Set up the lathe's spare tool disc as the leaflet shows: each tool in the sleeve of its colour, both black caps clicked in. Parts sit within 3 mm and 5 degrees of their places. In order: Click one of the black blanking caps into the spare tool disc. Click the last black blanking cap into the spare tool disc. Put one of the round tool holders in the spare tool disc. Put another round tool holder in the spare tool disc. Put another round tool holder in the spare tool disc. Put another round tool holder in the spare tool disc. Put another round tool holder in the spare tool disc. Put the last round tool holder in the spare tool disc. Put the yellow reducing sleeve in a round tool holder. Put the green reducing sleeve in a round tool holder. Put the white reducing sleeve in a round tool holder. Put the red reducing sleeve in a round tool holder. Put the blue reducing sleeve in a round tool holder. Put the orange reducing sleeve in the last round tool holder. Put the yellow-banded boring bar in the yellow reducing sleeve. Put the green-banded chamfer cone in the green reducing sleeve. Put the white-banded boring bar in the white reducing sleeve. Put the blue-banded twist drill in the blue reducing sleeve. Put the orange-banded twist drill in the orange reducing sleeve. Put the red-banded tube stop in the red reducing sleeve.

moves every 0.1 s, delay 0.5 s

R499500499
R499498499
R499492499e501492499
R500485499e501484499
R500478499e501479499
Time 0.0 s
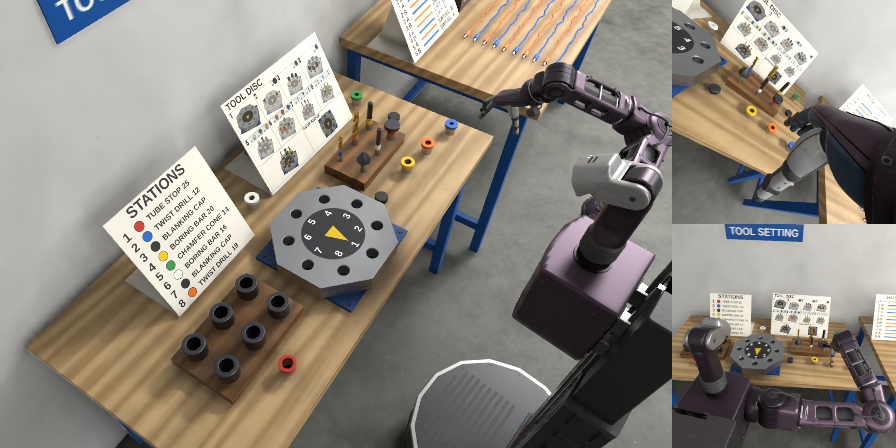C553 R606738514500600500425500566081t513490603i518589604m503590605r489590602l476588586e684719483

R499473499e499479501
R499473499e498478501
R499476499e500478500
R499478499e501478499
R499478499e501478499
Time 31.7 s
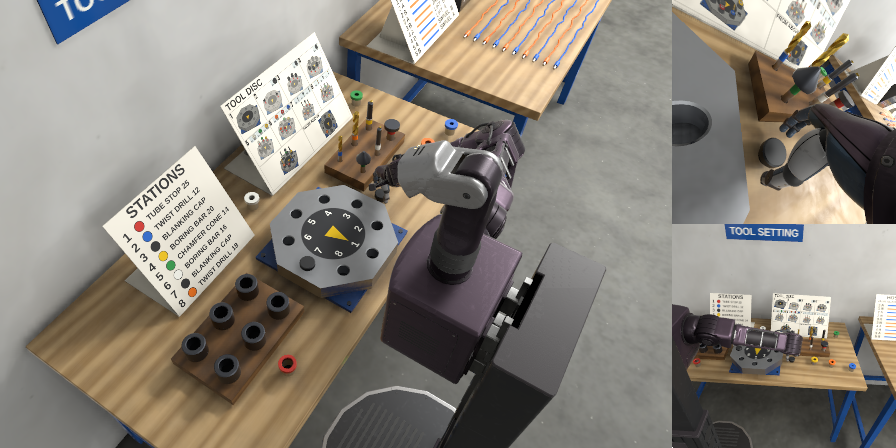C553 R535797507500600500475500597059t513503604i520575605m506575606r492533555l482533550e591710466

Rt500513500i500488500m499488500
hold
Rt500512500i500488500m500488500
Rt500510500i500488500m500487500
Rt500499500i500497500m500499499
Rt501512498i499496499m500495498r500501499l501500499
Rt502526493i498492497m500491495r500500498l501500498
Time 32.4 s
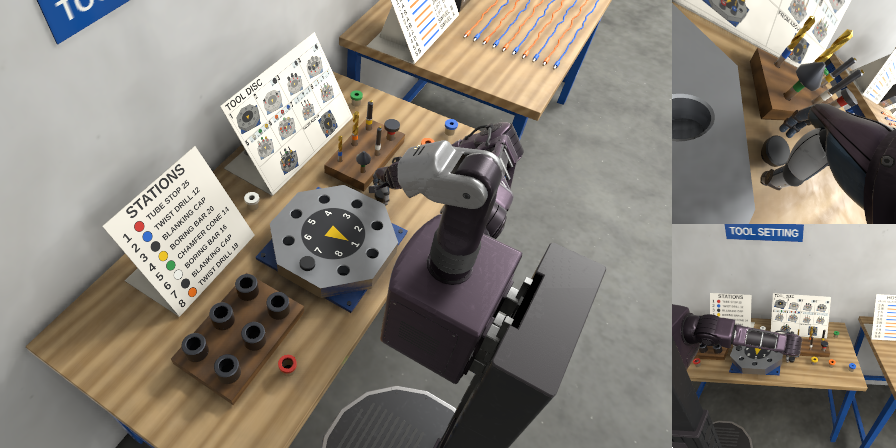C553 R535798507500600500475500597054t513506604i520572605m506573606r492533555l482533550e590712465

Rt503533489i498487496m500487495r500500497
R499496499i498486496m500486495l501500498
R499490500t503532488i498483495m499483494r500500498l500500498
R500482500i498484496r500500498
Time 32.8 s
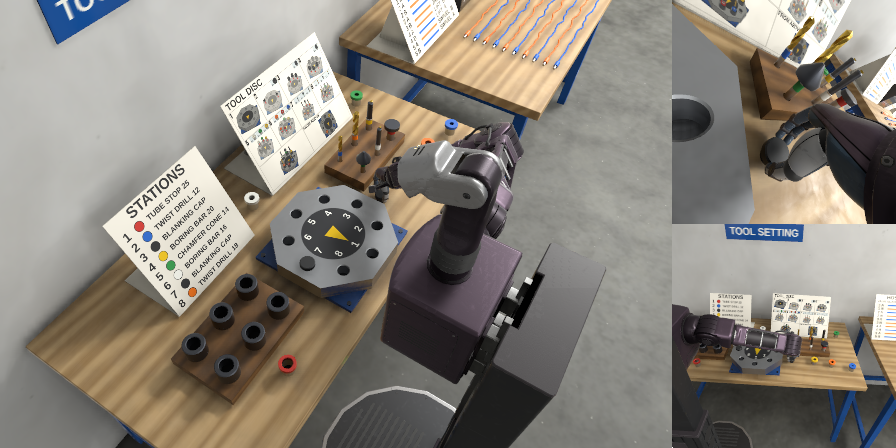C553 R535798507500600500475500597034t513514605i521560606m505561606r492533555l482533550e590712465

R499474499500499500500t501511496i499490498m499490497r500500498l500500498
R497464497500497500500t500504500i499492499m500495500r500500498
R493456493500496500500t500503500m500497501r500500498l500501498
R491463491500496500500t498484507i501506502m501509505r500500504l500500503
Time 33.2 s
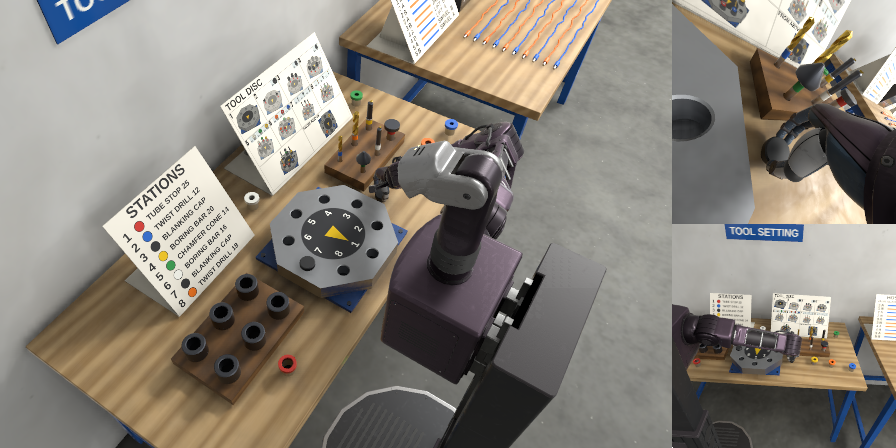C553 R535797507500600500475500597026t513521603i520559605m505560604r492533552l483533548e590711466

R494480494t499484506r500500504
Rt499485505
Rr500500502
Rt500490501i500508500m500508500l500500502
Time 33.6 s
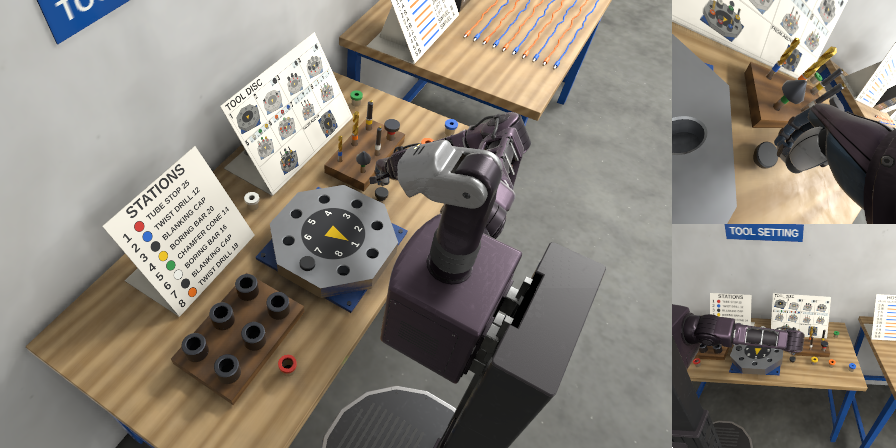C553 R534787507500600500474500596000t514543597i519548603m504544600r492533550l482533545e593704466

Rt500480501i500519500m500519500
Rt500479500i500520500m500520500r500501501
Rm500515500
Rt500493500
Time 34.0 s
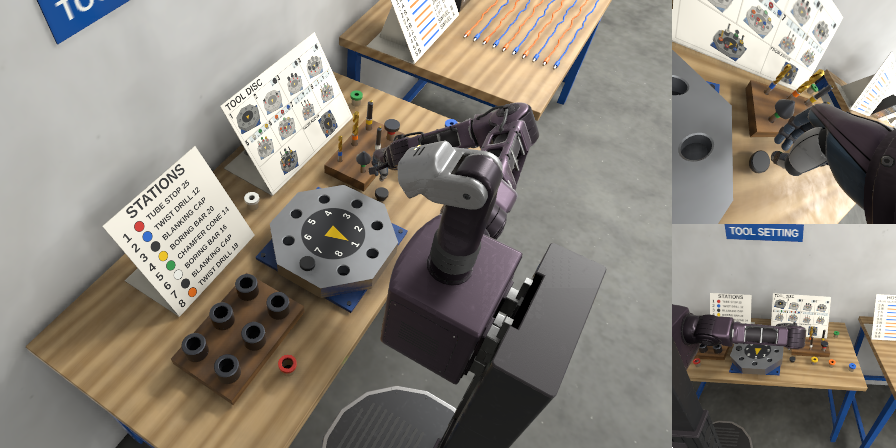C553 R532778505500600500470500595012t513528603i520553605m505552605r492533553l482533548e595699466

R500499499
hold
hold
R500500500
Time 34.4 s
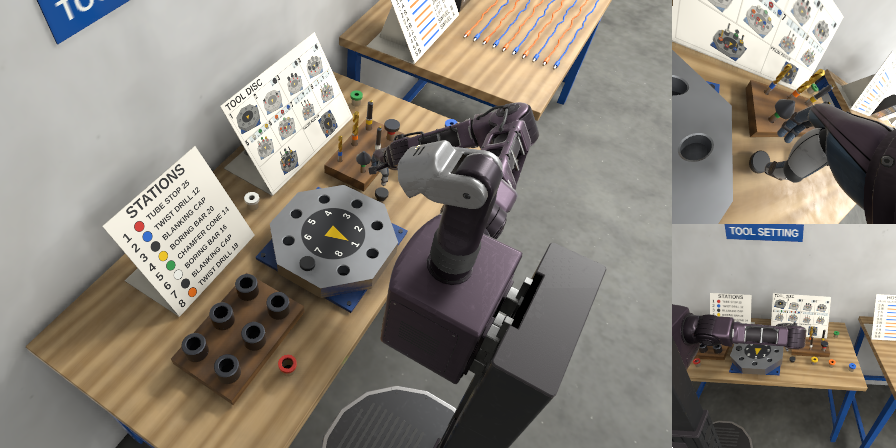C553 R532778505500600500470500595045t513511605i520569605m505568605r492533555l482533550e595699466

R503501504500502500500
R505504507500505500500
R505511507501507500500
R503519504501508500500
R502525502500509500500
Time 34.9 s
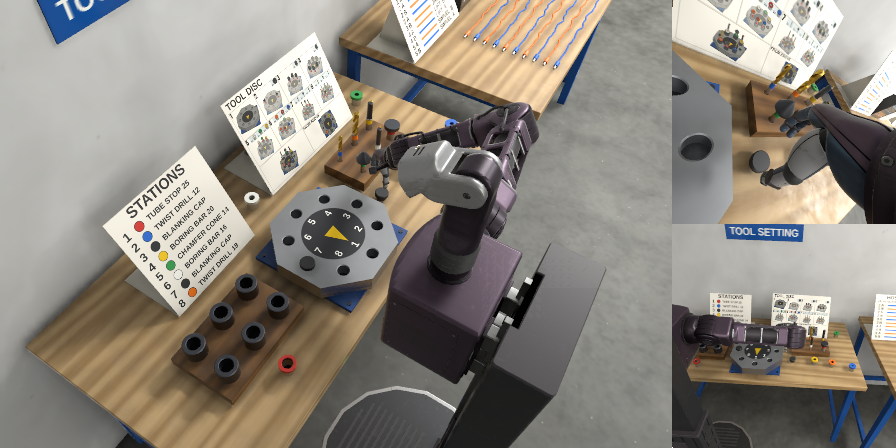C553 R532778505500600500470500595059t513504605i520575605m505575605r492534555l482533550e595699466

R501526501500509500500
R500523500500508500500
R499515499500505500500
R500509499
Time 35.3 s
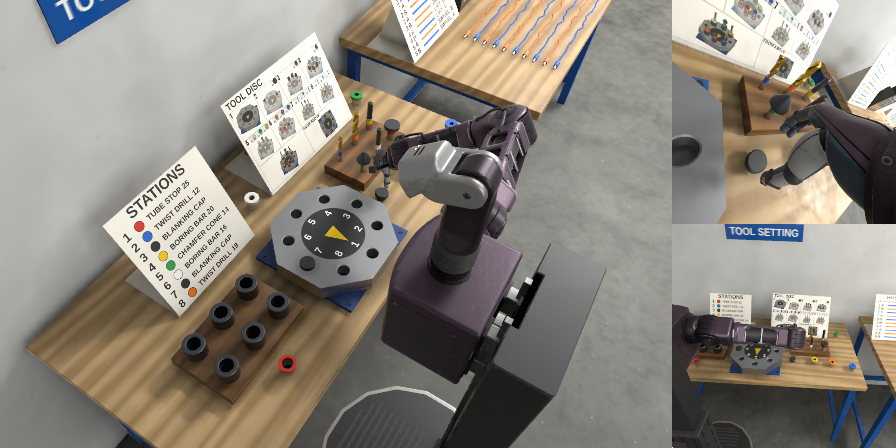C553 R534781508500600500477500597059t513504605i520575605m505575605r492534555l482533550e594700466

R500504499
hold
hold
R500505500
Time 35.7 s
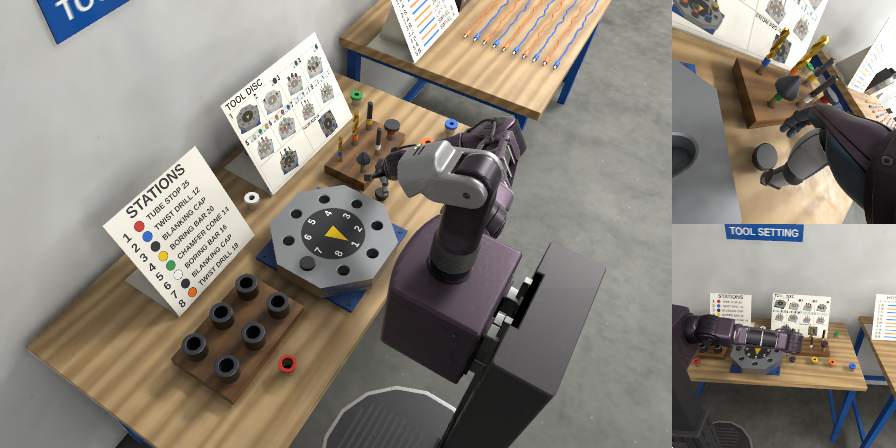C553 R534791508500600500489500599059t513504605i520575605m505575605r492534555l482533550e591708466

R501511500
R501513500
R500511499
R499507499
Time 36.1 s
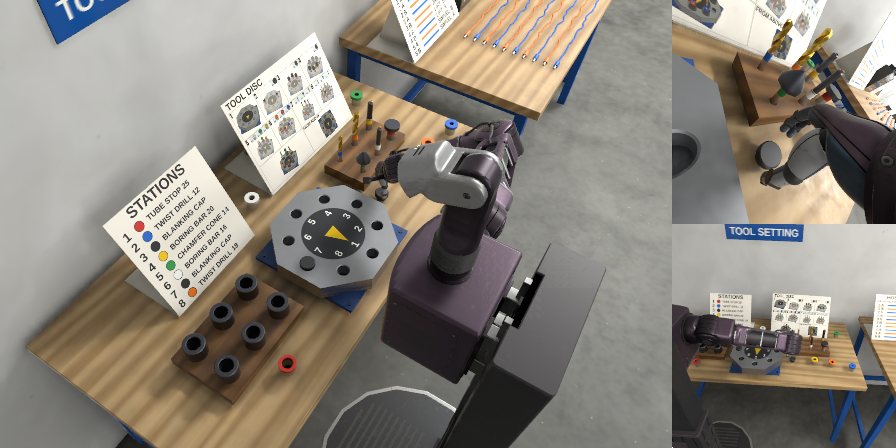C553 R534793508500600500490500599059t513504605i520575605m505575605r492534555l482533550e590710466

hold
hold
hold
Rt500510500i500487500m500488500
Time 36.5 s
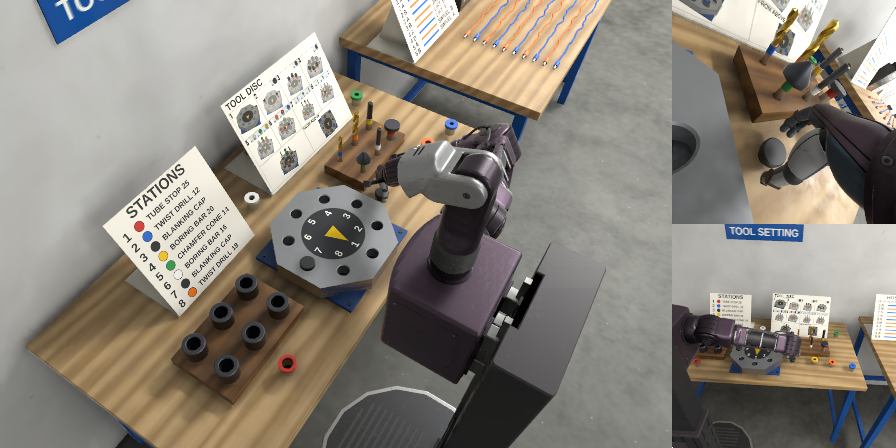C553 R535797508500600500490500599059t513504605i520575605m505575605r492534555l482533550e589713466

Rt500511500
Rt500510500i500488500m500488500
Rt500510500i500488500m500488500
Rt500506500i500501500m500492500
Rt500510498i499496499m500496498r500500499l500500499
